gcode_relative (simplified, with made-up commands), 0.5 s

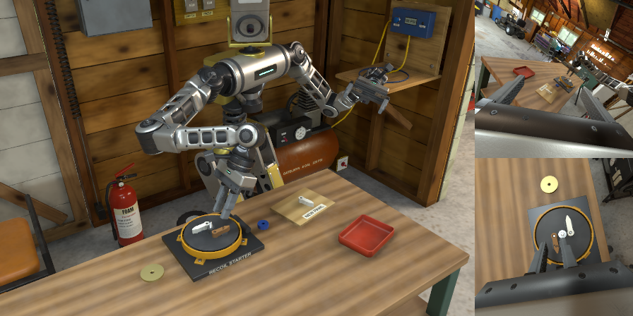R 381 -497 115, -11 -44 -89, -97 24 0, 25. L 431 108 236, 28 -96 -7, -90 -29 32, 110. Base. Camera 1015 -1079 745, -61 62 -49, 73 69 -4

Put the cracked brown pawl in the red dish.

T1 G91 G1 X0.6 Y2.6 Z-8.6 A-0.3 B-0.2 C-0.3 S25.3
